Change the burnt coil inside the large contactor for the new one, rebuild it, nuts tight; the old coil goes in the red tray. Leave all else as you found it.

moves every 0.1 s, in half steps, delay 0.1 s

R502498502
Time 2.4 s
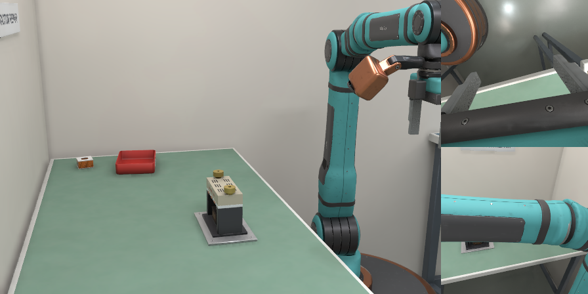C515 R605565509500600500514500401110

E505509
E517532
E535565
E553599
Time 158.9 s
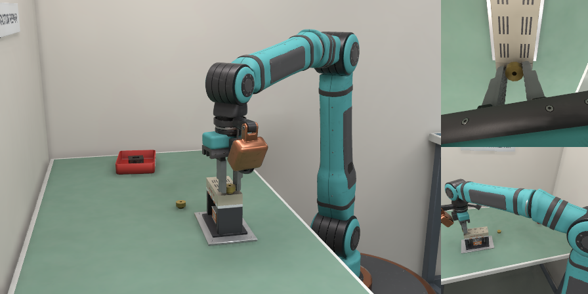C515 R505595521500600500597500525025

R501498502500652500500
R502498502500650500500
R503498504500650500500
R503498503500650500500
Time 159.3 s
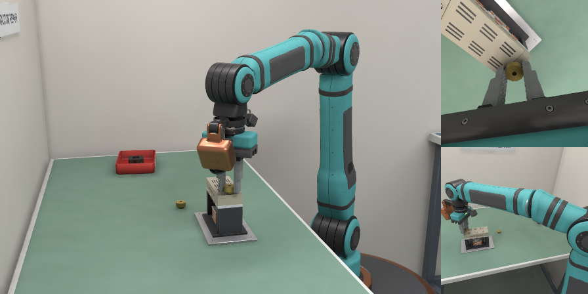C515 R505595521500600500584500446025

R502498503499652498500
R503498503499652499500
R503498502498652499500
R503498503498652499500
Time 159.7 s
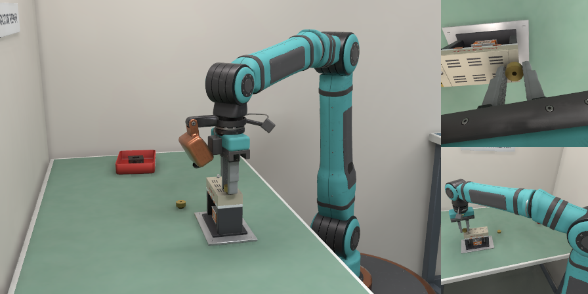C515 R505596521500600500516500401025

R502498502498652500500
R502498502500652498500
R502498501499652498500
R503498501499652498500
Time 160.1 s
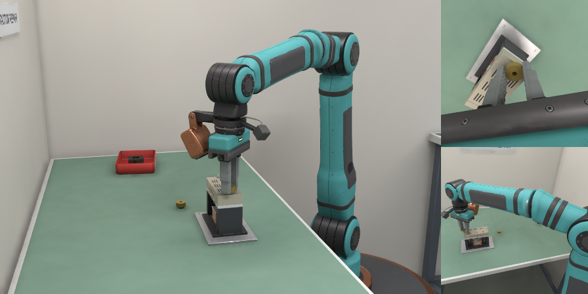C515 R505596521500600500437500422025

R501498502499650498500
R502498501498650499500
R502498501498650499500
R501498502500644500500
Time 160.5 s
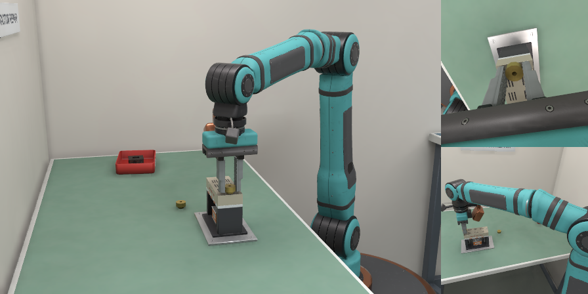C515 R505596521500600500400500494025

R502498502500606500500
hold
hold
R503498501500508500500
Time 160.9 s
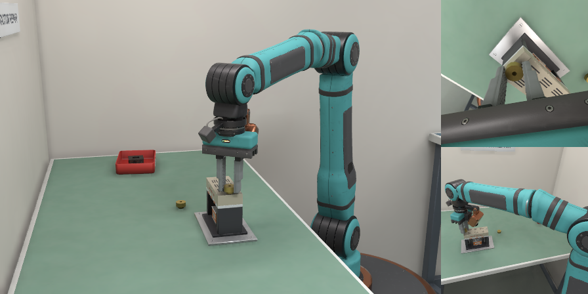C515 R505596521500600500408500538025

hold
hold
hold
R501498502500498500510
R501498502500488500500
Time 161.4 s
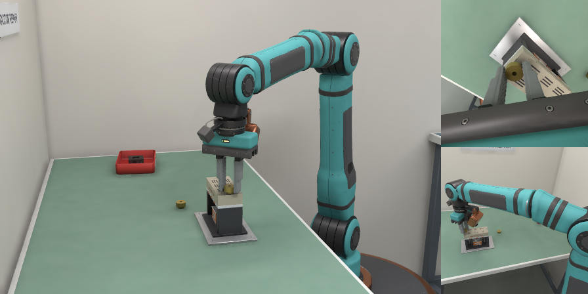C515 R505596521500600500408500540025

R501496502500450500500
R502496504500408500500
R503496503500374500500
R502496502500358500500
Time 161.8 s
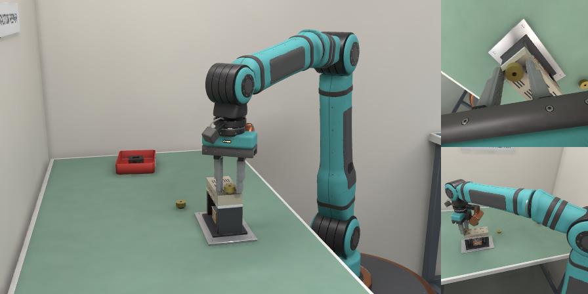C515 R505596521500600500401500511035

R502498502500352500500
R502498502500350500500
R501498503499350502500
R502496501499350502500
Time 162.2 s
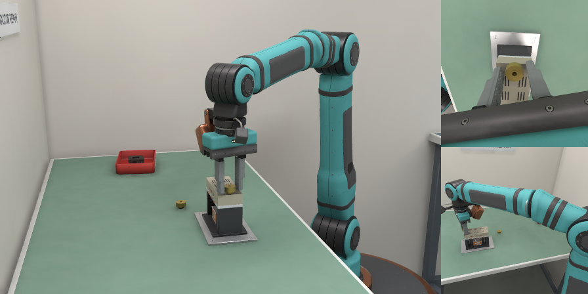C515 R505596521500600500424500435035

R501496501499350501500
R502496503500350500500
R501498504500348500500
R502498502500348500500
